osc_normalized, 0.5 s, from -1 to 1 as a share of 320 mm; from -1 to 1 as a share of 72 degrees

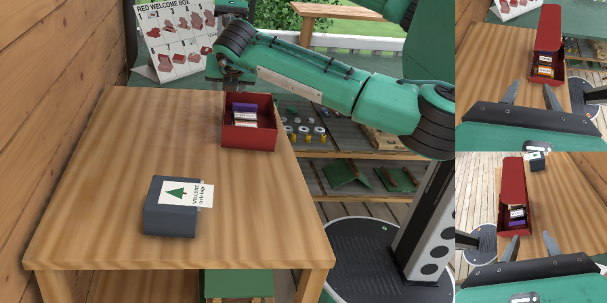R 699 -251 240, 2 70 -72, 100 0 3, 51. L 702 168 237, 1 -70 -72, -100 1 -2, 51. Base. Camera 734 1011 605, -5 -83 -55, -100 0 8

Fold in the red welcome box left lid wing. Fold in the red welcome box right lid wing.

[-0.006, 0.150, -0.156, 0.001, 0.038, -0.039, 0.99, 0.029, -0.159, -0.155, 0.001, 0.042, -0.010, 1.00, 0.001, 0.000, 0.000]
